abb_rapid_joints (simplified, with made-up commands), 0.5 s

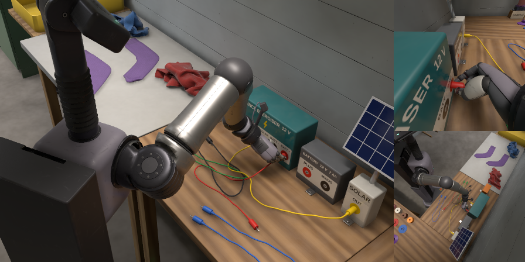R joints 122 16 9 97 88 60 38, 521 -332 57, 63 -37 -68, -65 -73 -20, 0, tips 2 35 101, 13 54 107, 5 38 53, -8 36 47. Torso joints 761. Base. Camera -512 -517 974, 71 32 -63, 42 -91 0
MoveAbsJ [121.6,16.1,8.5,97.2,88.2,59.8,37.8], v10, fine, tool0;
g_MoveTo 0.0;
Set_thumb [2.3,35.0,101.3];
Set_index [13.3,54.0,106.6];
Set_middle [5.4,38.0,52.8];
Set_ring [-8.5,36.0,46.9];
Set_torso [760.6];
Set_base [0.0,0.0,0.0];

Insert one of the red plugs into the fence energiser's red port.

MoveAbsJ [128.5,13.5,6.7,107.3,86.6,62.0,40.0], v100, fine, tool0;
g_MoveTo 36.4;
Set_thumb [14.7,3.9,104.0];
Set_index [12.3,70.6,104.7];
Set_middle [5.4,36.9,62.0];
Set_ring [-8.4,33.6,55.1];
Set_base [0.5,-0.1,0.0];
